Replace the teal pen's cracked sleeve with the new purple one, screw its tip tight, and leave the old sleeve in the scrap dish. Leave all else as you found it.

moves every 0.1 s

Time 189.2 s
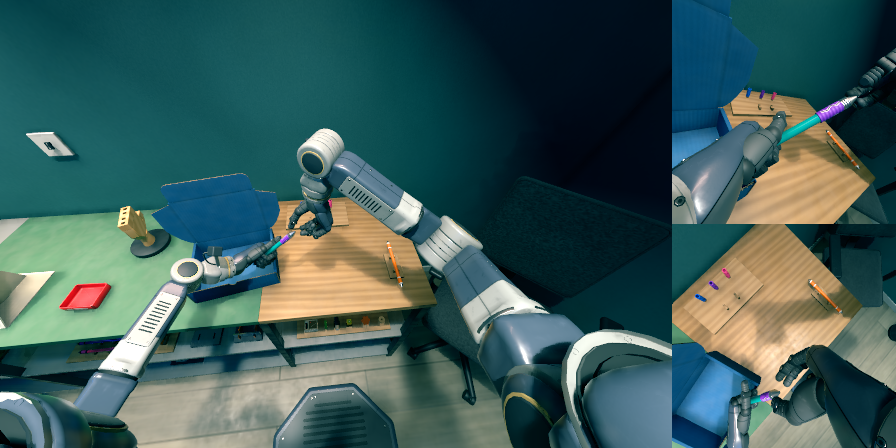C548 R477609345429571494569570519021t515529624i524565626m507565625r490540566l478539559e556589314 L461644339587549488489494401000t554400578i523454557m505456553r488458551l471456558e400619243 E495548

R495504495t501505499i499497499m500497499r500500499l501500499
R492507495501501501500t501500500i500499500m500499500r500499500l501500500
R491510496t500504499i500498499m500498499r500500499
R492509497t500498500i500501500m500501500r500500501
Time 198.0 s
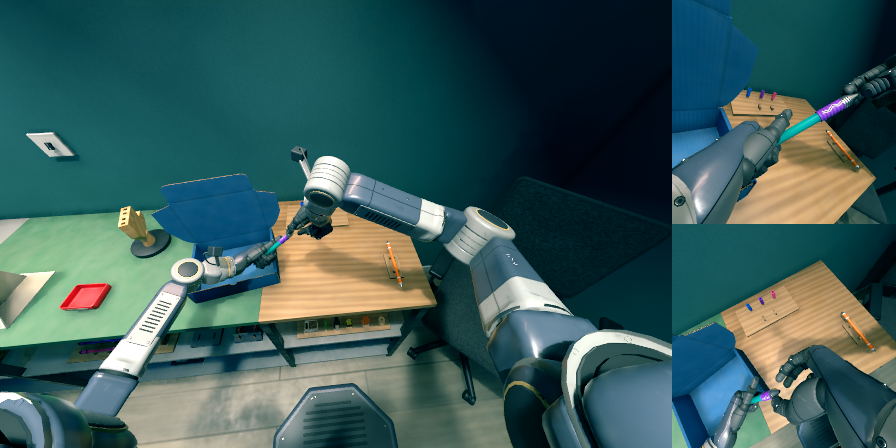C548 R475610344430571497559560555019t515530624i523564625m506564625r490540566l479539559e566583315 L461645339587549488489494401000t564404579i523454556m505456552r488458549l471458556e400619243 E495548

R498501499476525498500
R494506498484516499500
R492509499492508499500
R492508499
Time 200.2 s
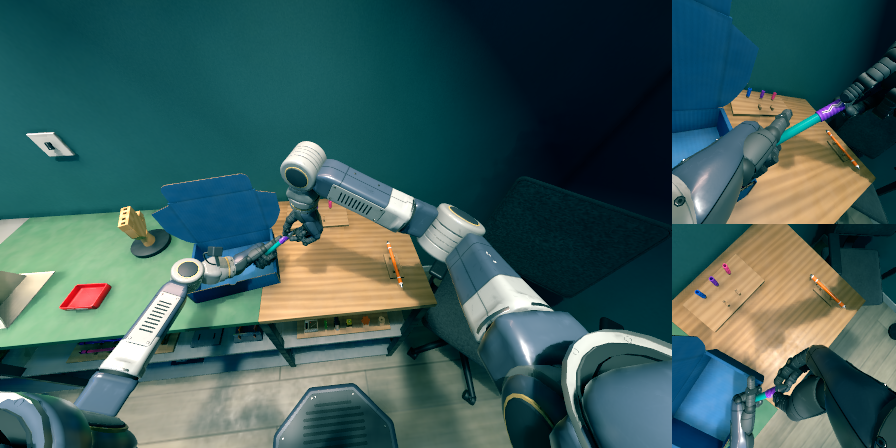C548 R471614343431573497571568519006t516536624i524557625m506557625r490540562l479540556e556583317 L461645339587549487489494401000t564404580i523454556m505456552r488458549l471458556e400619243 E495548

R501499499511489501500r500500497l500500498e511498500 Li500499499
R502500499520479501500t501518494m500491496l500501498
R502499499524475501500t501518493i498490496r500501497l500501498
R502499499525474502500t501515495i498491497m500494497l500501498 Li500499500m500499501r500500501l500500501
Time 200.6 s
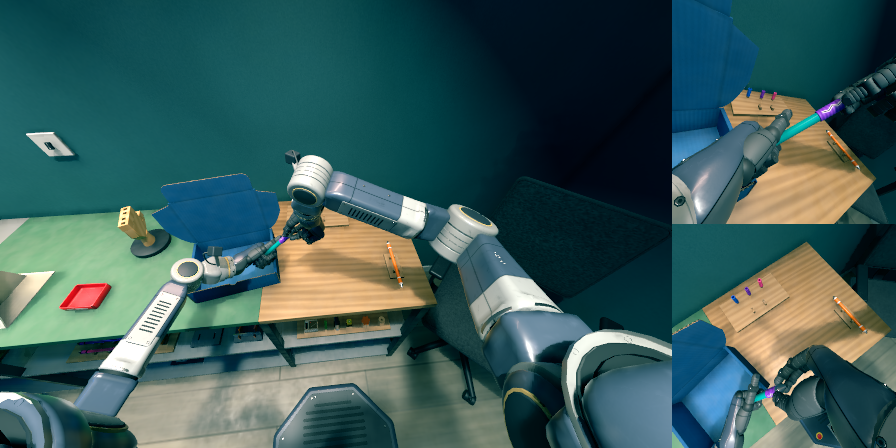C548 R471614343431573497563561547005t516536624i524558626m506555625r490540559l478540553e562583316 L461645339587548488489494401000t564404580i523454556m505456552r488458549l472458556e400619243 E495548

R502500499523476502500e526504494
R501500499521478501500t498515494i498490496m500496497r500501499l500501499
R501499499519480501500 Li500499500m500499501r500500501
R501499499517482501500t495515495m500498499r500501499e521502493 Li500499499m500498499r500499497l500500498
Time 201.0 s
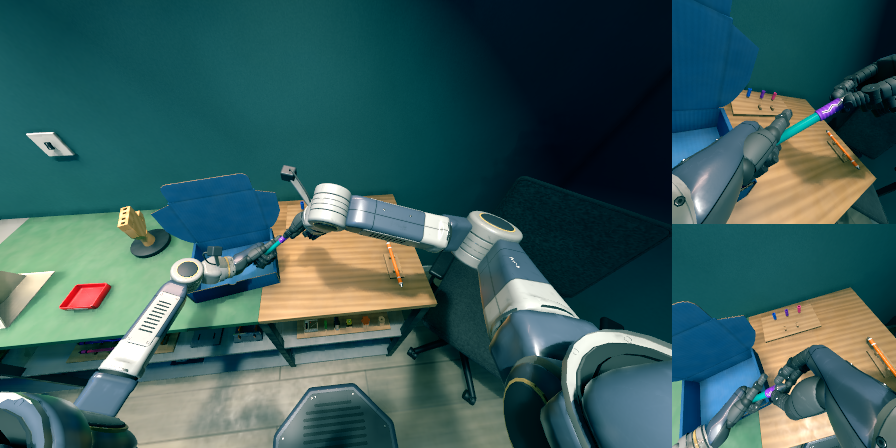C548 R472614344431573497535536586004t520537624i524560626m506553624r490541557l478542551e573585313 L461644339587548488489494401000t564404579i523454557m505456553r488458550l472458558e400619243 E495548

R501499499516483501500t494515495i498488496m500497499r500501499
R501499499516483501500t494517493i498486495m500496498
R501500499516484502500t496519492i497484494m500496498r500501499 Li500500501m500499501r500500501l500499500
R501500499516484502500t498516493i497485494m500498499e518501491
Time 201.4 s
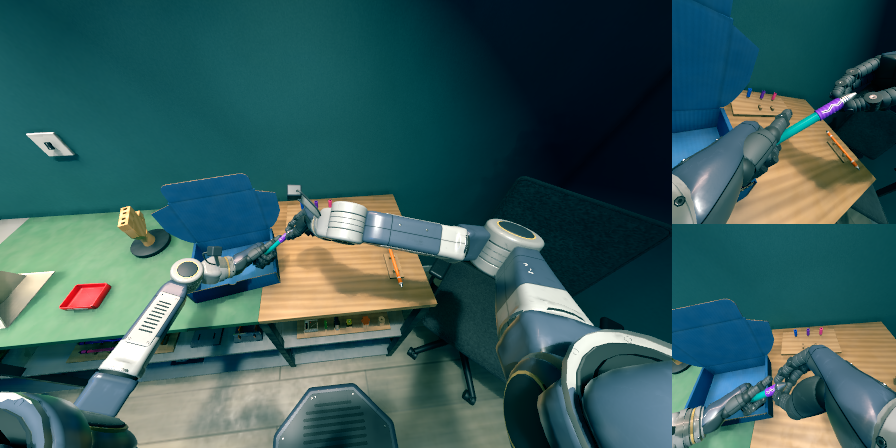C548 R472614344432573498514516598003t516538624i524560626m506552623r490542556l478542551e581587309 L461644339587548488490494401000t564404579i523454556m505456553r488458548l472459556e400619243 E495548

R501499499515483501500t499518492i497484493
R501499499515483501500t502511496i498486495m500502501 Li500499498m500498499r499499498l500499498
R501499499516483501500t503514495i497485494m500501500 Li500499500m500499501r500500501l499500500
R501499499517482501500t503516494i496484494m500499500 Lr500499501
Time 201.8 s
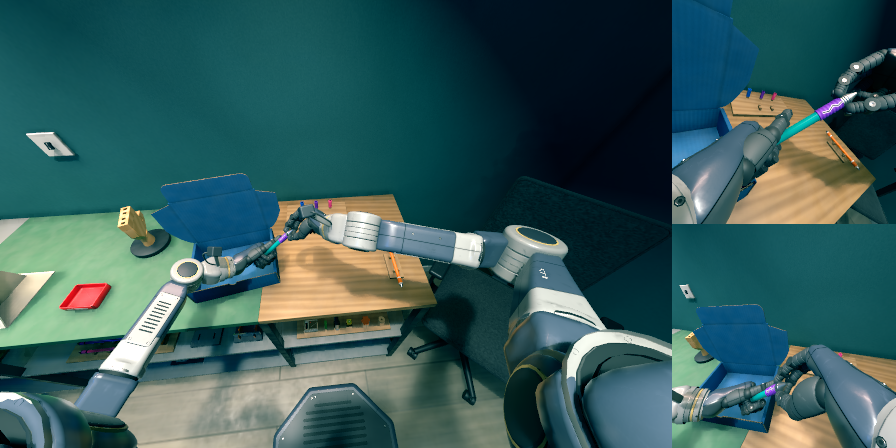C548 R472614344431573497488492599002t513539623i525560626m506551623r490543556l478542551e588586305 L461644339587548488489494401000t565404579i523454556m505456553r488458549l472458557e400619243 E495548

R501499500519481502500t502514494i497485494m500501500e514487496 Lr500500501
R501499500520479502500t502512496i497486495m500502501 Lr500500501
R501499500520479501500i497485495m500503502 Lm500499501r500499501
R500499499519479501500 Lr500499501
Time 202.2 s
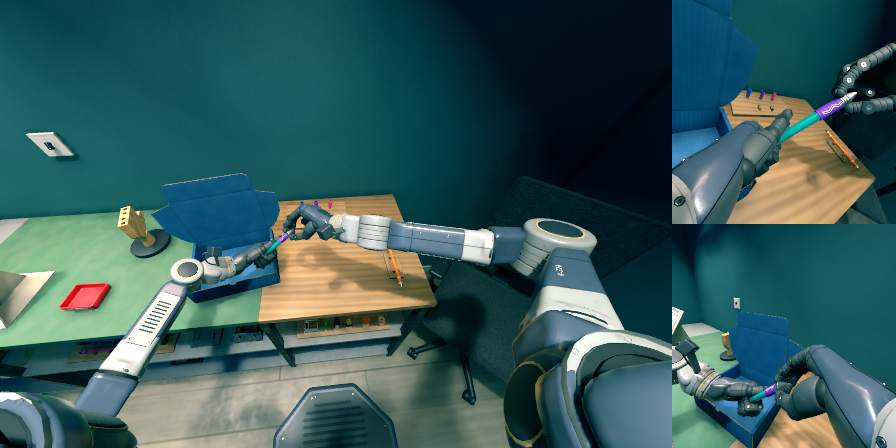C548 R472614344432573498457461581003t514538623i524560626m506551623r490543556l478542551e594579304 L461644339587548488489494401000t565404579i523454558m505456555r488458551l471458558e400619243 E495548

R500498498519479502500
R500499498517481502500 Li500499498m500498497r500499495l500499497
R500499498510488501500
hold
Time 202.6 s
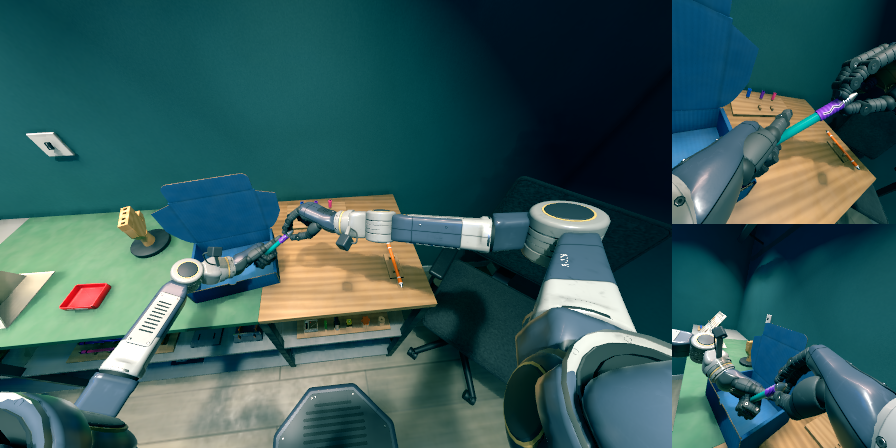C548 R472614344431573497439444556004t515537624i523560626m506552624r490543556l478542551e593571306 L461644339587548488489494401000t564404580i523454556m505456553r488458549l471458556e400619243 E495548

Rt500515495i498485494m501501500
Rt501517493i498484493m500500499 Ll500500499
Rt501519492i497483493m500499499
Rt501520492i496483493
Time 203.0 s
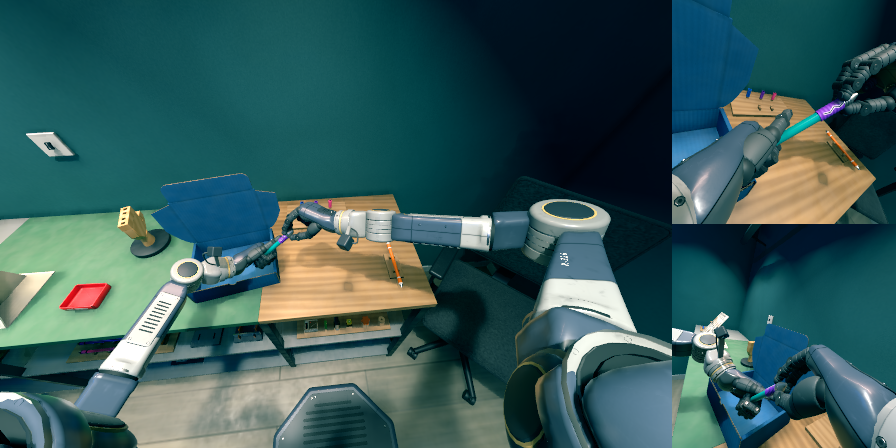C548 R472614344431573497439444556003t515538623i525559626m506552623r490543556l478542551e593571306 L461644339587548488489494401000t564404580i523454556m506456553r488458548l471459555e400619243 E495548

R500499500
R500498500i497482493 Ll500499499
R500498499
R500499499501500500500
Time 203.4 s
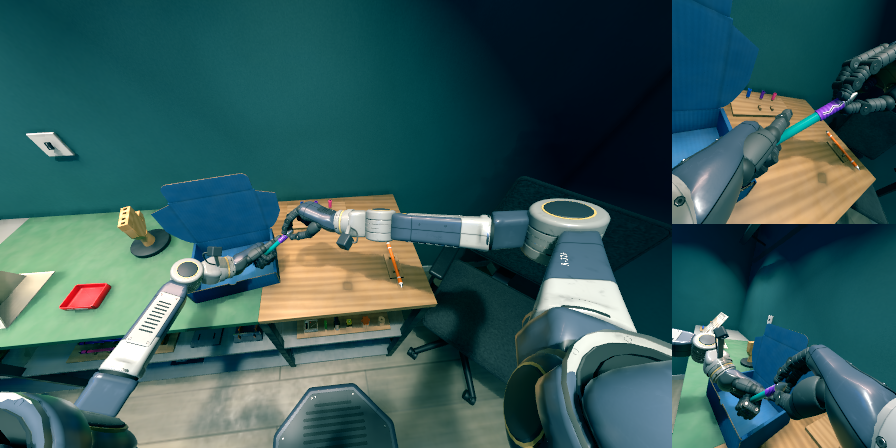C548 R472614344431573497439444556002t515538624i526559626m506551623r490543556l478542551e593571307 L461644339587548488489494401000t564404579i523454556m506456553r488458548l471459555e400619243 E495548

Li500499501m500499501r500500501l500499501
Li500499500
R500498499505495500500t501517493i495486494m501501501 Li500500501r500500501
R500498499514486500500t501515494i495487495m501502501 Lm500499501r500500501
